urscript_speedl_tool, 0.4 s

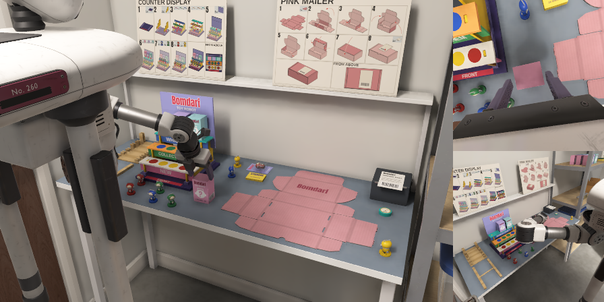R -113 629 1193, 18 91 38, 91 0 -42, 68. Base. Camera 737, -2 41 91, 100 4 0

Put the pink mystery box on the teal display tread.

speedl(in_tool([-0.002, -0.002, 0.023, 0.00, 0.00, 0.00]), a=5)
rq_move(97)
set_base([0.000, 0.000, 0.000])
